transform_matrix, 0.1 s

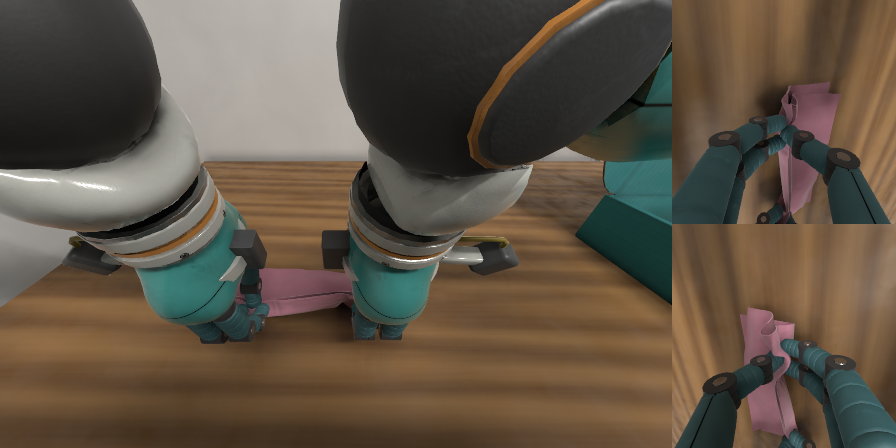R 352 -38 839, 32 0 -95, -95 1 -32, 0, tips 0 -8 145, 12 4 147, -12 4 147. L 350 94 839, 31 0 -95, 95 0 31, 0, tips 0 6 146, 12 -6 147, -12 -5 147. Base. Head 0 35. Camera 196 0 1055, 82 0 -57, 0 -100 0
right matrix: -0.010 -0.946 0.324 0.352 -1.000 0.010 -0.003 -0.038 0.000 -0.324 -0.946 0.839; gripper: 0.000; thumb: 0.000 -0.008 0.145; index: 0.012 0.004 0.147; middle: -0.012 0.004 0.147
left matrix: -0.003 0.951 0.311 0.350 1.000 0.003 0.000 0.094 -0.001 0.311 -0.951 0.839; gripper: 0.000; thumb: 0.000 0.006 0.146; index: 0.012 -0.006 0.147; middle: -0.012 -0.005 0.147
base: 0.000 0.000 0.000
head: -0.002 0.611

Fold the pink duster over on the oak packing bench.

right matrix: -0.010 -0.957 0.291 0.339 -1.000 0.010 -0.003 -0.037 0.000 -0.291 -0.957 0.831; thumb: 0.000 0.016 0.131; index: 0.012 -0.016 0.136; middle: -0.012 -0.016 0.136
left matrix: -0.003 0.961 0.277 0.335 1.000 0.003 0.000 0.094 -0.001 0.277 -0.961 0.833; thumb: 0.000 -0.020 0.131; index: 0.012 0.013 0.136; middle: -0.012 0.017 0.136
